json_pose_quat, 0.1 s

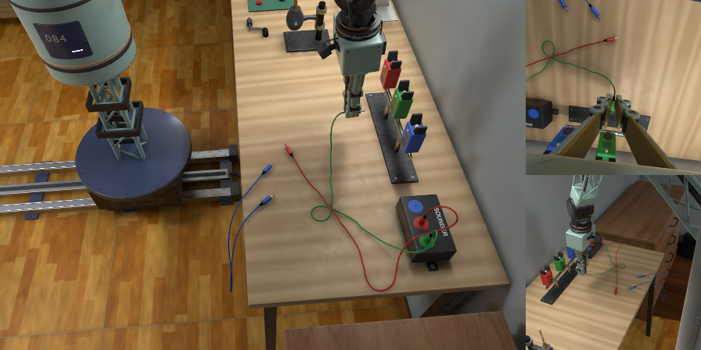R 430 768 127, 0 10 -99, -100 -2 0, 10. Camera 1164 513 920, -56 2 -82, 6 100 -2
{"arm": {"position": [0.430, 0.768, 0.127], "rotation": [0.034, -0.713, 0.699, 0.037], "gripper": 0.010}}

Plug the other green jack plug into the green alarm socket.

{"arm": {"position": [0.430, 0.774, 0.127], "gripper": 0.000}}
